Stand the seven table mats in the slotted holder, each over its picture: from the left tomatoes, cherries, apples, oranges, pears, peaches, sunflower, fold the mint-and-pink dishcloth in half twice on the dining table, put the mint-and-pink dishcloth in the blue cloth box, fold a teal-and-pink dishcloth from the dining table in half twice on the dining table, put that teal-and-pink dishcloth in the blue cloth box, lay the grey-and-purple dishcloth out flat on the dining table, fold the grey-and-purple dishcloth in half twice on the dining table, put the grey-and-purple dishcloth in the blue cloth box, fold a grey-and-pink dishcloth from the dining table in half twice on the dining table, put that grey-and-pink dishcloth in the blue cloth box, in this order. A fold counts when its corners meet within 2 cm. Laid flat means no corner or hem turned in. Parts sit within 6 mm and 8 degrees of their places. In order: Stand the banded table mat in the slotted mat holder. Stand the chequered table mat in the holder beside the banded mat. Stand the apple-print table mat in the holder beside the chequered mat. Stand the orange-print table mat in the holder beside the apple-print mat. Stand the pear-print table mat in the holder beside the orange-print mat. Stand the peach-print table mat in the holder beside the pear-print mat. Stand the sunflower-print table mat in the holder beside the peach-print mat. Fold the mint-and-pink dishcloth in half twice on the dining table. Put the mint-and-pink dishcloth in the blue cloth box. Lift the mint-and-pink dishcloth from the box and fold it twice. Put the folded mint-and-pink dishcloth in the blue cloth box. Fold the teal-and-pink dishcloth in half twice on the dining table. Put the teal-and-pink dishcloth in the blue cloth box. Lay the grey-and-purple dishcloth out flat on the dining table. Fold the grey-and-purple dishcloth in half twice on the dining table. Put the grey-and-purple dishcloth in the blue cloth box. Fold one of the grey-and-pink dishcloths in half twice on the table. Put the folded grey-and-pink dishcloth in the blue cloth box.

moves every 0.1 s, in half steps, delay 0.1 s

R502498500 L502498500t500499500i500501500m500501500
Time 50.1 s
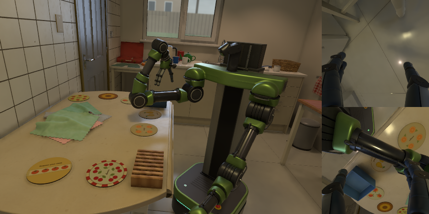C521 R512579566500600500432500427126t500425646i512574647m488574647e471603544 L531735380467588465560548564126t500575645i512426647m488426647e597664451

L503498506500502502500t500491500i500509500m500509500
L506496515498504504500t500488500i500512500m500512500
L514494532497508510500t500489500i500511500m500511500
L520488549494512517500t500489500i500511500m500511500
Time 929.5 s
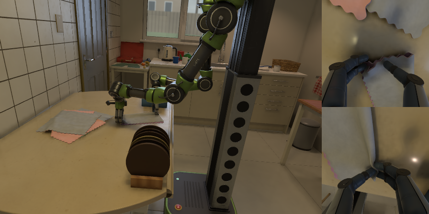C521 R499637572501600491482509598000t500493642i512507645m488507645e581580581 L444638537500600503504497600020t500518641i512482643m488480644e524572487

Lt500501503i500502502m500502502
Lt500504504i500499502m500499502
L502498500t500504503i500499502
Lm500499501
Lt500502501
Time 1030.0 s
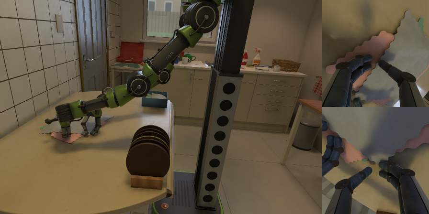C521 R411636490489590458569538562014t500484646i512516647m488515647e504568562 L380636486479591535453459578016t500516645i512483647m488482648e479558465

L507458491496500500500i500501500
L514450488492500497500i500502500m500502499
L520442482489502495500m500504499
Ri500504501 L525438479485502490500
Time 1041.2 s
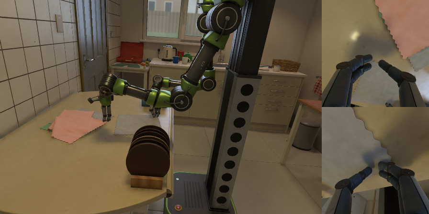C521 R499637565513596474550516585014t500484646i512515646m488515647e585580579 L432616495495599509457490589013t500516645i512485647m488485647e528575472

R500504568500498500500i500510503
R498504568
R498504562502498498500
R499504554
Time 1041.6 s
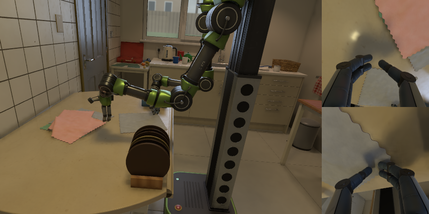C521 R498637576513596474549516585014t500484646i512515646m488515647e581580578 L432616495495599509457490589013t500516645i512485647m488485647e528575472

R501504542
R500504530500498500500
R502504518
hold
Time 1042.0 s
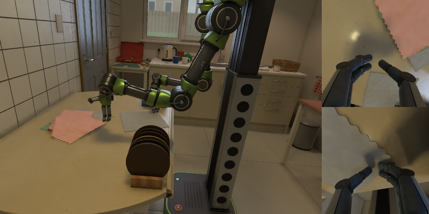C521 R498637582513596475548516586014t500484646i512515646m488515647e579580578 L432616495495599509457490589013t500516645i512485647m488485647e528575472

R501504506
hold
Ri500511503
hold
R502502502t500492500i500520502m500508500 L503500506t500509501i500492500m500492500
R502498500t500483500i500531501m500517500 L508500513t500517501i500483500m500484500
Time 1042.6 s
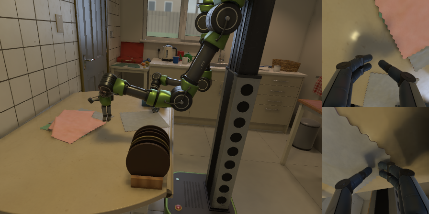C521 R498637582513596475548516586014t500484646i512515646m488515647e578581578 L432616495495599509457490589014t500516645i512485647m488484647e528575472

R502490500t500480500i500538499m500520500 L519504528500502500500t500520500i500480500m500481499
R502480498i500535498 L531506546498504500500
R503472492502496500500i500527498 L539508561
R502468482502488502500i500511498 L544508570498504498500
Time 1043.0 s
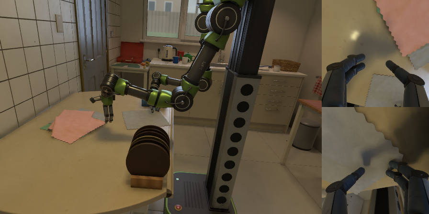C521 R498634582514596475548516586063t500464646i512553646m488535647e579581578 L436617502496600509458490590054t500536645i512465647m488466646e531576474

R504470470505478507500i500488501 L546510572498504498500
R503480462507470509500i500481502 L547510574498504498500
R503488456509464511500i500483502 L547512574498504500500
R506492454507460511500 L547510574498504500500
